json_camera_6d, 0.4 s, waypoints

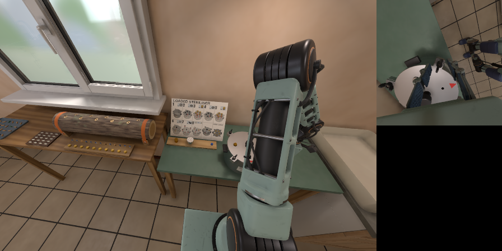R 453 185 678, 0 70 71, -28 68 -67, 51. Base. Camera 797, 0 -70 -71
{"arm": {"position": [0.453, 0.185, 0.678], "rotation": [0.960, 0.200, -0.195, -0.279, 0.685, -0.673], "gripper": 0.051}, "base": [0.000, 0.000, 0.000]}

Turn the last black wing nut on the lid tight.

{"arm": {"position": [0.455, 0.185, 0.678], "rotation": [0.777, -0.448, 0.443, 0.630, 0.554, -0.544], "gripper": 0.051}, "base": [0.000, 0.000, 0.000]}
